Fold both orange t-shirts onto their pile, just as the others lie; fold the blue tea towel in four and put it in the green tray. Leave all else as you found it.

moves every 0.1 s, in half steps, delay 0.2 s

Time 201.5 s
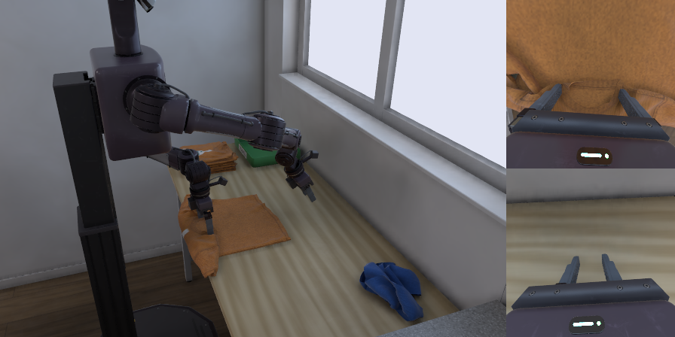C527 R551703597541589517538500407042e511606516 L457719576507600503538500408110e385657631

R458494423494500513500 L486506495
R456500432494500513500 L486506495
R455502436494500513500 L486506495
R455502439495500514500e497486460 L487506497
R452504439495500514500e495490463 L487506497
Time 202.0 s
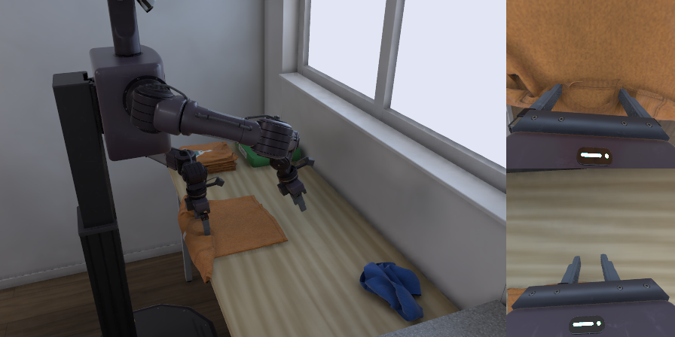C527 R541701577532594513538500408038e512603501 L455719575507600503538500408110e384656632

R452506442494500513500 L484506497
R451508446494500513500 L484506497
R460508457495500512500 L489506498
R471508472496500507500 L491506498
R483504485
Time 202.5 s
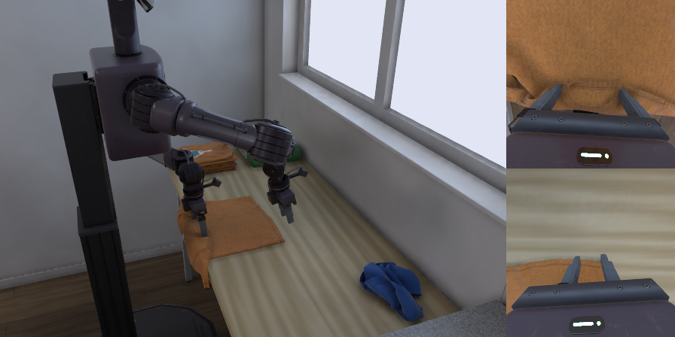C527 R528703561520598508538500408038e510601489 L452719574507600503538500408110e384656633

R494500495499500502500
hold
hold
hold
hold
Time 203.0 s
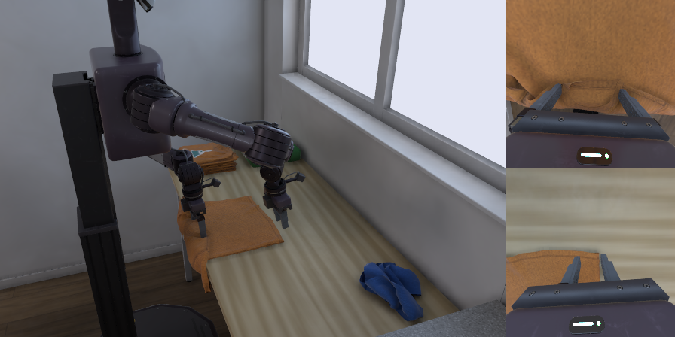C527 R525704557516598507538500408038e509601486 L452719574507600503538500408110e384656634

R497498503
hold
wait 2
R493506496501500496500
R485512490504500493500
R480518483505500488500
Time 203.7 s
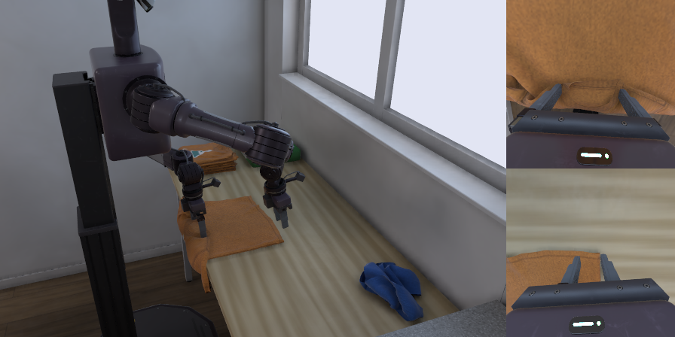C527 R525704557517598507538500408038e509601486 L452719574507600503538500408110e384656633

R482522481505500486500
R483526485506502487500
R489526491506502487500 L494506500
R494528495505500488500
R495528496504500490500
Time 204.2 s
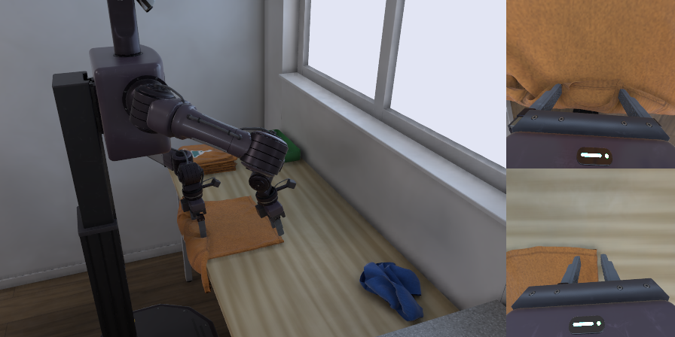C527 R520710553528595511537500407038e506605480 L452719574507600503538500408110e384656634

R497522497504500493500
R498514499502500494500
hold
R497502500
hold
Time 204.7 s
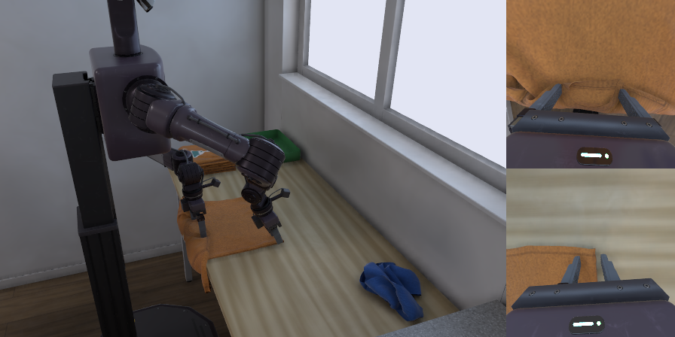C527 R520716552534593514537500407038e505607479 L452719574507600503538500408110e384656634

hold
hold
R499504502
R499508502
R499508502
R500504503
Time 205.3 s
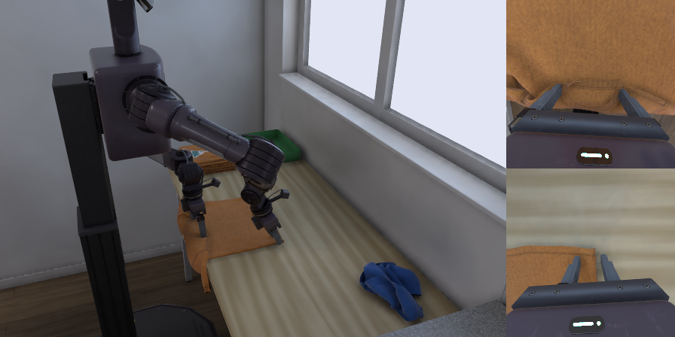C527 R520717552535593514537500407038e505608479 L452719574507600503538500408110e384656634

R502504501
R500504500
R499504502
hold
hold
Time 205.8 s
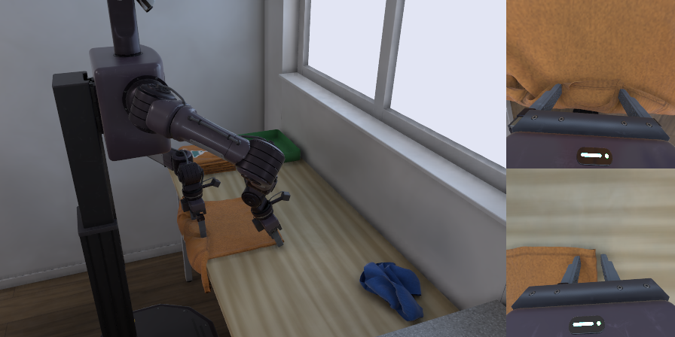C527 R521719553535593514537500407038e505609480 L452719574507600503538500408110e384656634

R499504502500500500494
hold
R497504503498500499487
R495504506
R496504505497500500487
R495504503499500502500
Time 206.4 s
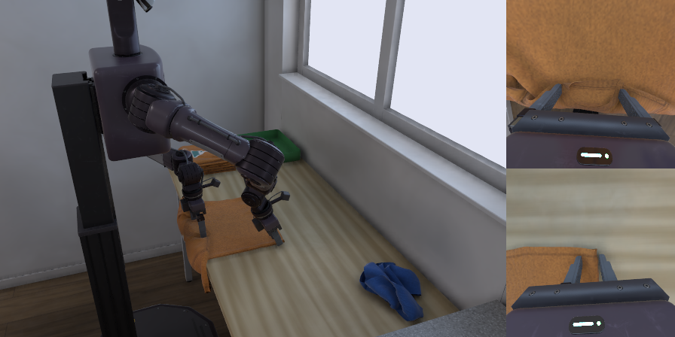C527 R520719554535593514537500407025e505609481 L452719574507600503538500408110e384656633

R496504502500500500494
R496504505
R496504505498500499495
R496504505
R496504505499500502495
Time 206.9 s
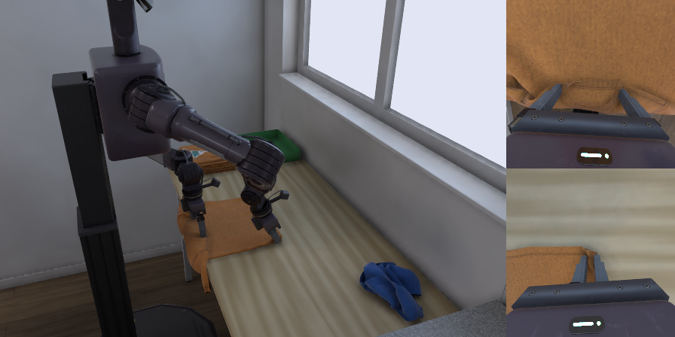C527 R520719555535593514538500407007e505609482 L452719574507600503538500408110e384656633

R495506506
R495504506
R495504503
hold
hold
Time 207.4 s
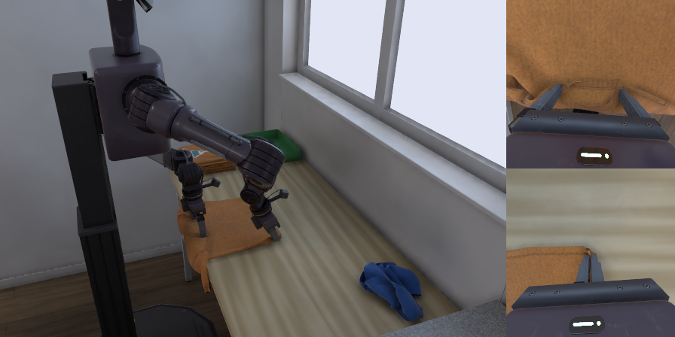C527 R520719556535593514538500407003e505610483 L452719574507600503538500408110e384656633

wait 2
L493506499
L490504499
L486504498
L481502494
L471502491
L467502489
L471496491
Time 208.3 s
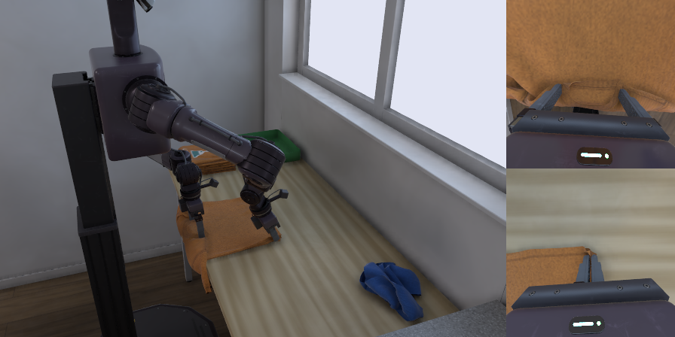C527 R520719556535593514538500407003e505610483 L449718573507600503538500408110e384655636

L479488497500500500497
L485474502
L491462508501500498490
L501454520503502497500
L513448533504502493481
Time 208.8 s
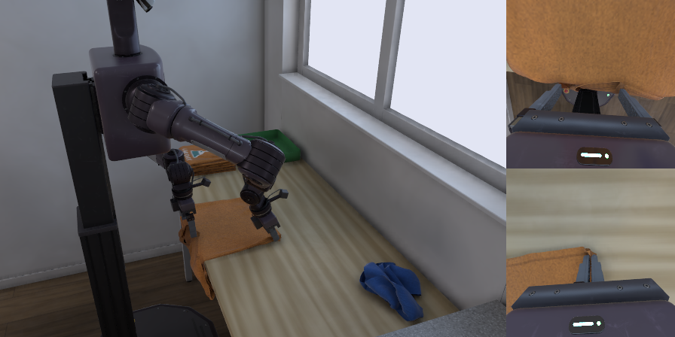C527 R520719556535593514538500407003e505610483 L443714572507600502538500408110e381654638

L526446547504500490500
L538446557504500490491e470496489
L544454562504500493500e467498477
L547462565505500491492e477500477
L549476562505500491500e489500485
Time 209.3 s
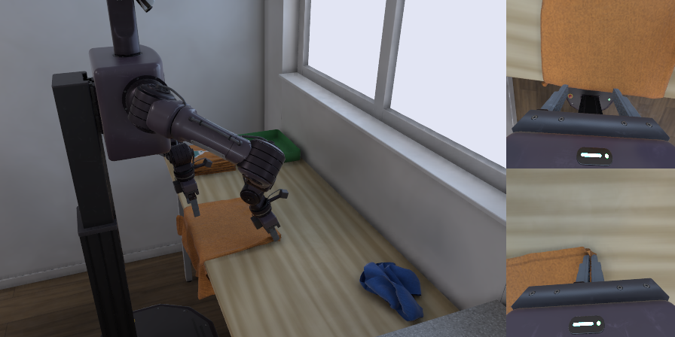C527 R520719556535593514538500407003e505610483 L450700583514599505537499407082e374652637

L549490559505500491492e498502493
L549496559504500490500e502504494
L550500558504500490492
L553504558505500491500
L558506559505500491492
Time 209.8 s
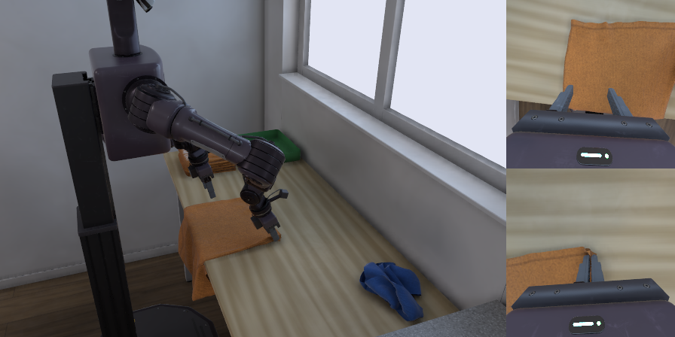C527 R520719556535593514538500407003e505610483 L463696599521597508537500407065e372652634

L560508558504500490500
L562512560504500490493
L565518562504500490500
L565522560502500491496
L553520549504500493500
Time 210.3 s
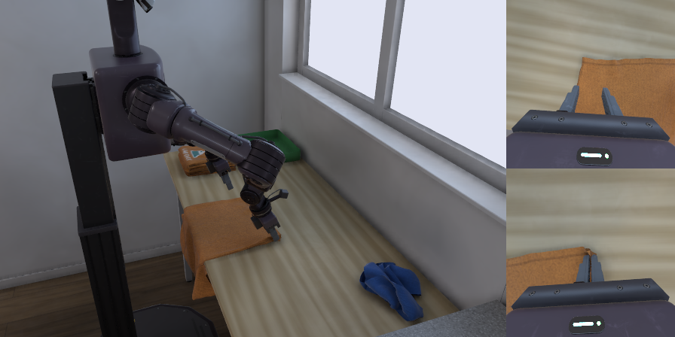C527 R520719556535593514538500407003e505610483 L481699616530595512537500407042e380655633

L538516536502500494500
L520510520
hold
hold
hold
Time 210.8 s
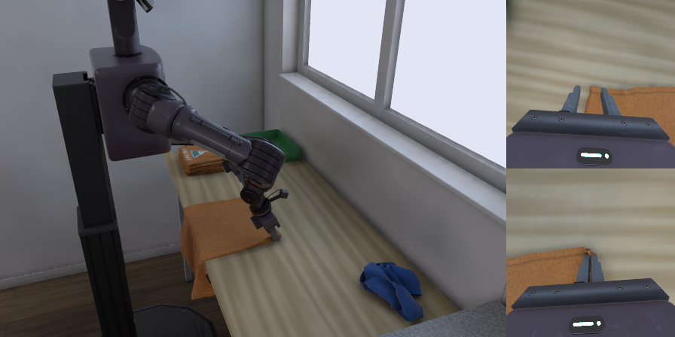C527 R520719556535593514538500407003e505610483 L492704627534593513537500407038e386656635

hold
hold
hold
hold
hold
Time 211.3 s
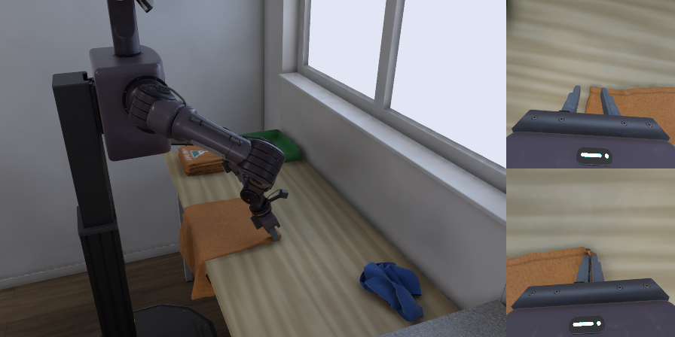C527 R520719556535593514538500407003e505610483 L492704626534593514537500407038e385656635

hold
hold
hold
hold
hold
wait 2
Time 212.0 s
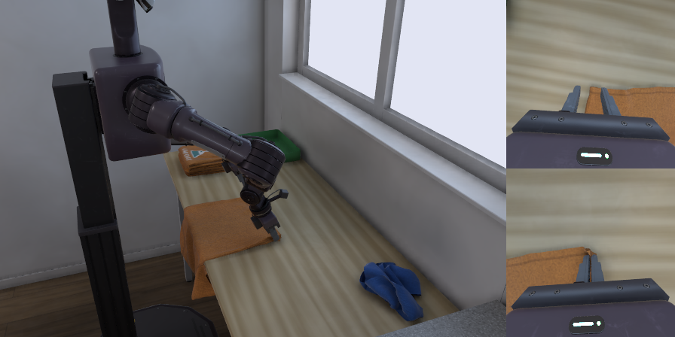C527 R520719556535593514537500407003e505610483 L492704626534593514537500407038e385656635

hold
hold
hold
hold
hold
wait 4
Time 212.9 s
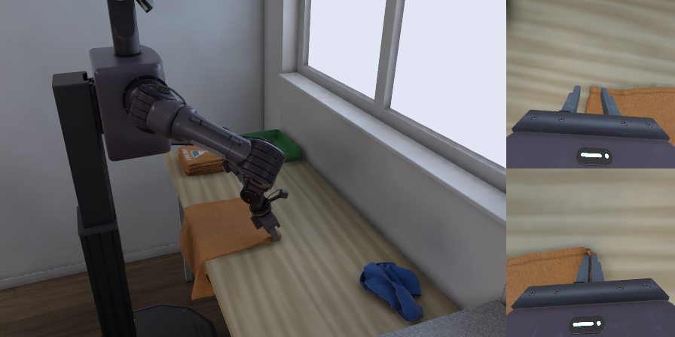C527 R520719556535593514538500407003e505610483 L492704626534593514537500407038e385656635

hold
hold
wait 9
L495508496
L491520492501500498500
L489530491e501484544
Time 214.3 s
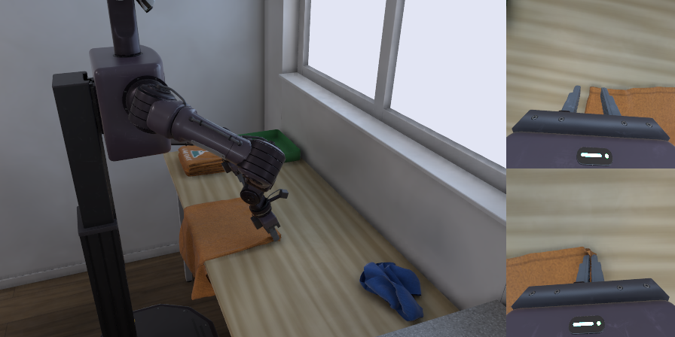C527 R520719556535593514538500407003e505610483 L492704626534593514537500407038e385656635

L487536491501498498500
L490538494
L493534496
L494526498
L496518499
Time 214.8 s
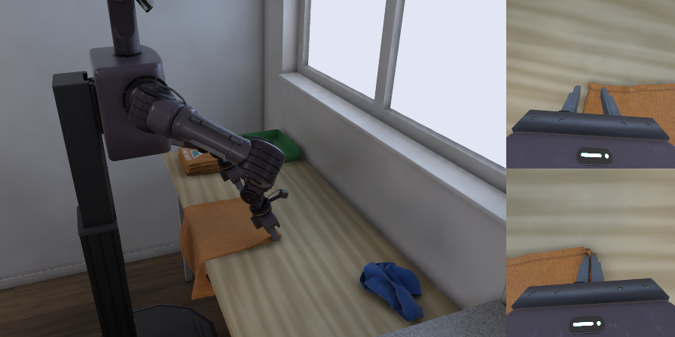C527 R520719556535593514538500407003e505610483 L489712624535593515538501408038e386652645

L498508499
hold
hold
hold
hold
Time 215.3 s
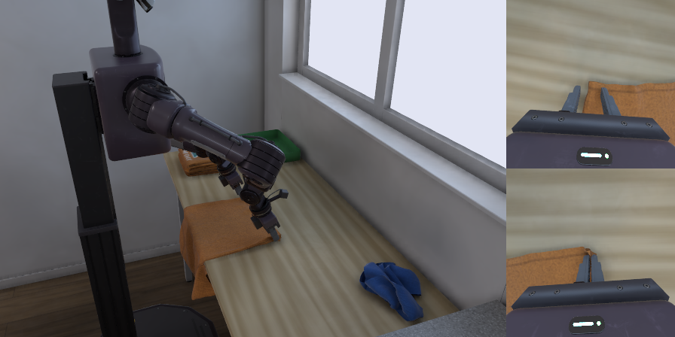C527 R520719556535593514538500407003e505610483 L489716624535593515538500407038e386651647

L500502500
L500508500
L500512500
L500510503
L502506501
L502504501
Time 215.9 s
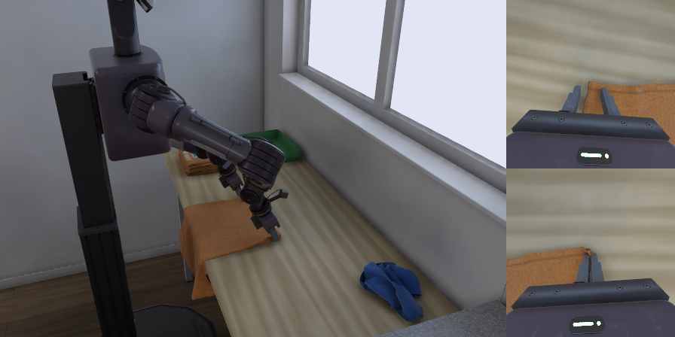C527 R520719556535593514538500407003e505610483 L489718624535593515538500408038e387651647

L500506500
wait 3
L500506500502500501494
L500506497
L498506496500500500487
L500506494
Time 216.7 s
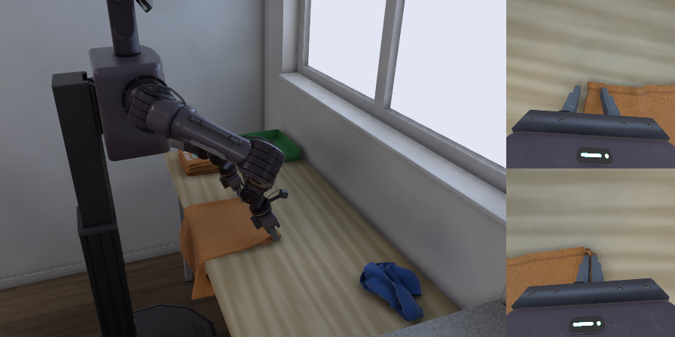C527 R520719556535593514537500407003e505610483 L490719624535592515538500407038e388651647

L498506496502500501489
L498506496
L498506499500500503493
L498508496
L497506497502500501496
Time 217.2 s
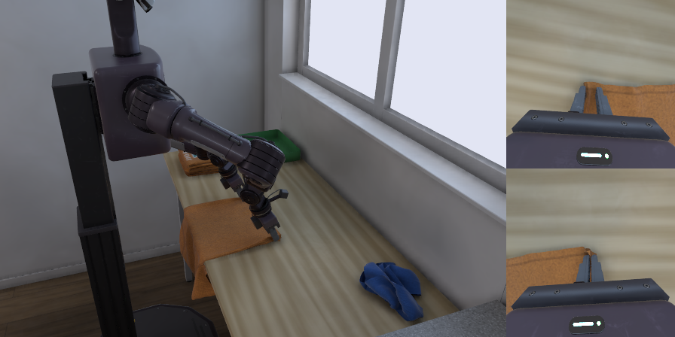C527 R520719556535593514538500407003e505610483 L491719622536592514538500407014e388652646

L498506496
L500508497500500500495
L498508496
L497508497
hold
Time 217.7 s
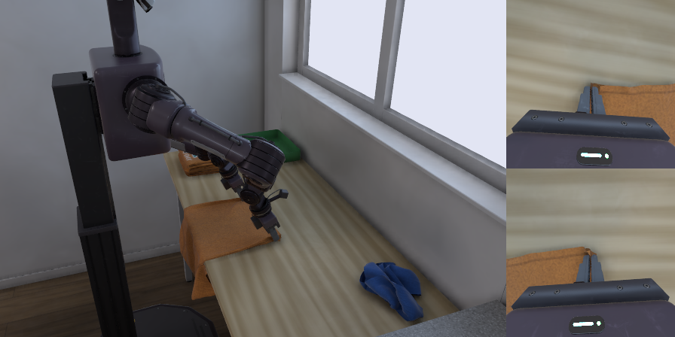C527 R520719556535593514538500407003e505610483 L491719621535592514538500408003e389652646

hold
L497506497
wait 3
R497500500 L497502503
R500496500 L498498509
R504490501 L501492514
R509484502 L505486518
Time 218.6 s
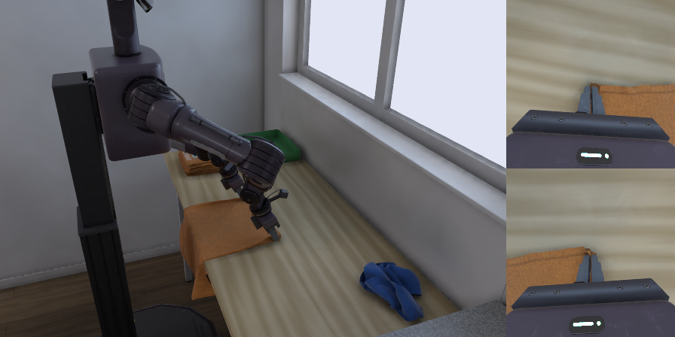C527 R519719556535593514538500407003e505610483 L491718621535592514538500407003e389652646

R513486506501500498500 L511488521
R518492510 L516494522501500498500
R525496517500500497500 L523496525
R531498522501500496500 L530496529501500498500
R537498525 L537496530
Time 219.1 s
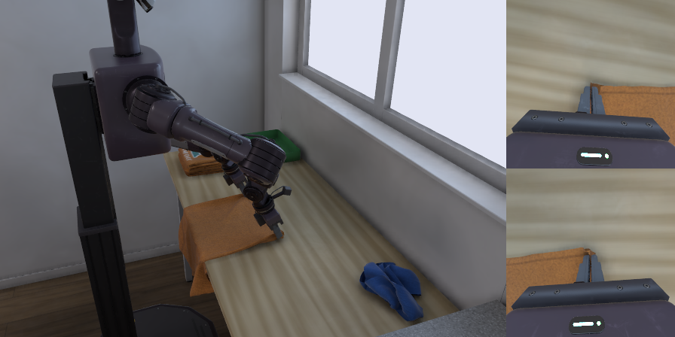C527 R523716558535593514538500407003e506609484 L494716627535592515538500407003e390653644

R540498524500500497500 L540498527501502498500
R540496522501500496500 L540498524501500496500
R538498520 L538498523
R538498517 L540498522501500498500
R538498517501500498500 L541498517
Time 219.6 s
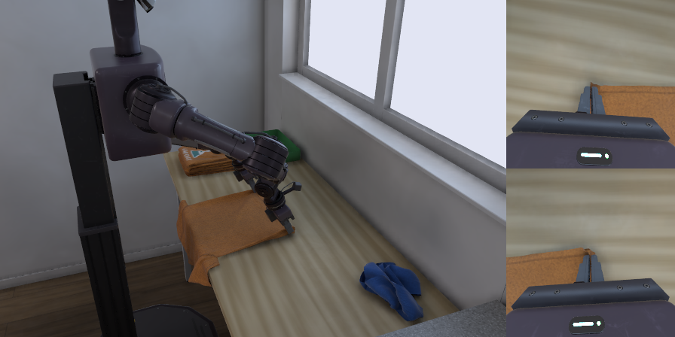C527 R534716565538591515538500407003e508610490 L505716635537592515538500407003e398654643

R539498516 L541500517501500498500
R538498517500500497500 L539500519
R538498517 L539498519500500497500
R538500517501500498500 L539498519
R541498517501500498500 L541498517501500498500
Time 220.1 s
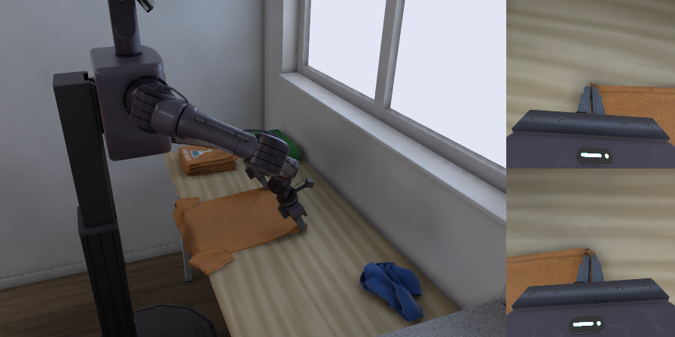C527 R545716570539591516538500407003e509610496 L517716640538591516538500407003e408654642

R541498517 L541498517503500497500
R542498516500500497500e504498535 L542498519
R541498517501500496500 L542500519
R542498519 L542498519
R541500517 L541498517501500498500
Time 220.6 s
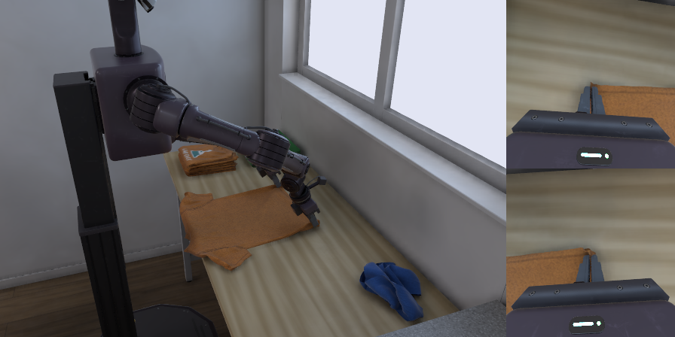C527 R556716574540590516538500407003e510610502 L528716644540590516537500407003e417652642

R544498517501500498500 L542498519
R544498517 L542500519500500497500
R544500517500500497500 L545500518
R541500517 L542500519501500498500
R535498515501500498500 L535498515503500497500
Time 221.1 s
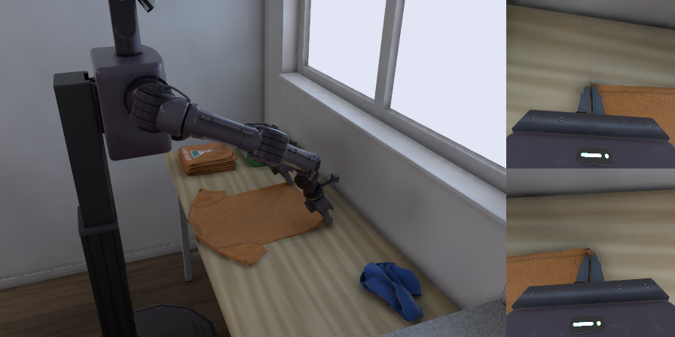C527 R568716579541590517538500407003e509612512 L540717650540590516537500407003e430647641

R523498510501500498500 L523498510
R510498504 L510498504
L500496500
hold
hold
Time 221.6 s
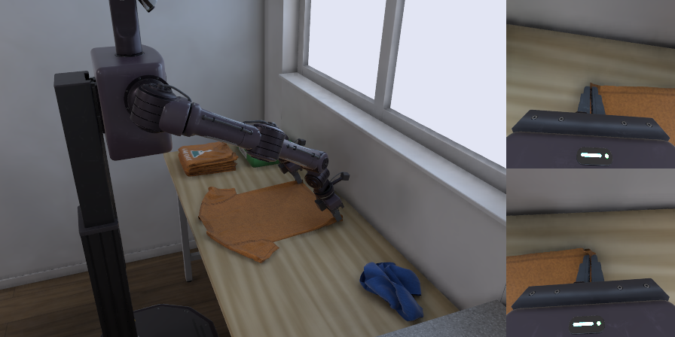C527 R577717583542589517538500407003e508614521 L549717653542589517537501407003e439643639

hold
hold
hold
R495496496
hold
hold
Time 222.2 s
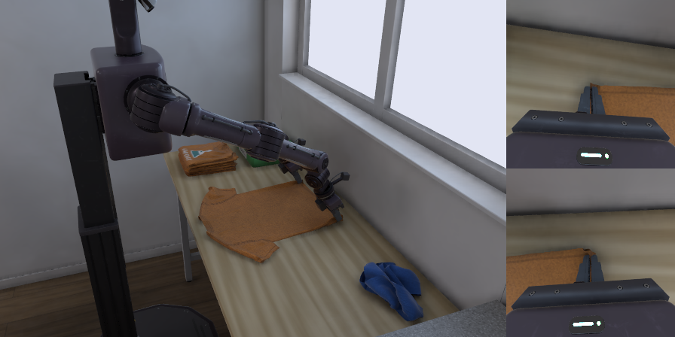C527 R577717583542589517538500407003e508614521 L549717653542589517537501407003e439643639

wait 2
R497498497500500500510 L496498502500500500510
R498498496500500500514 L497498503500500500514
R499496492 L496496505
R501496490500500500523 L495494506500500500522
R501494490 L492496509
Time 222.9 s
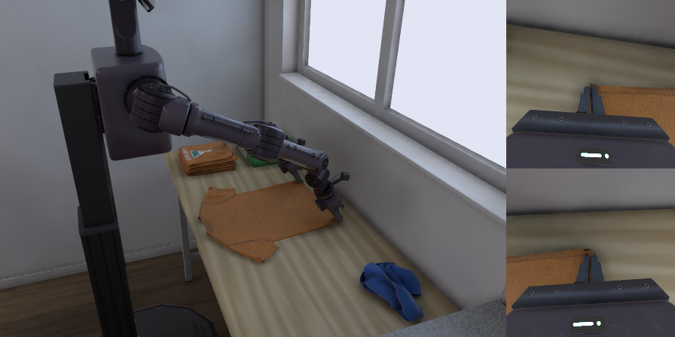C527 R577717582542589517538500407003e508613520 L549717653542589517537501407004e439643640

R501492487 L491492511
R497474482 L487474512
R496456478 L482456514e486500519
R492450482501502498500 L478452504499502502500
R485456490502504501504 L470458495500502503506
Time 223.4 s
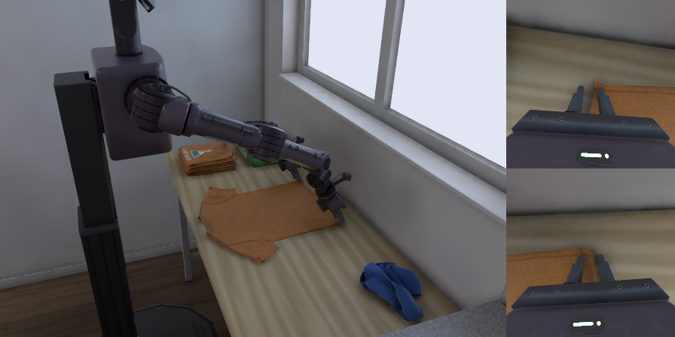C527 R578713579542589517538500407026e510610513 L547713657542589517537501407026e435643643

R482462500502504501500 L457466486502504504500
R481466510502506501506 L442474475500506506510
R477470517502506501500 L427476465500508506500
R473472522504506501503 L415478460500506506513
R470474525504508501500 L406482455500506506500
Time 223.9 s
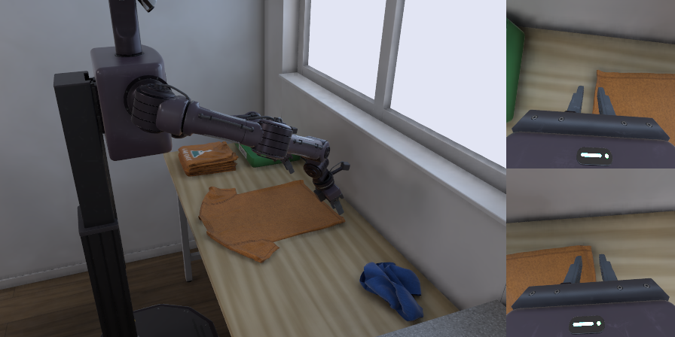C527 R574703578542589517534502406032e512605508 L537704654540590516534502406027e427648644

R472478526502508501500 L402484451500508506503
R472484529502506501500 L403488452500508506500
R471488527503506500503 L406492452500506506500
R470494525502508501500 L412496452499506507500
R472496523500508500500 L419500453498508506500
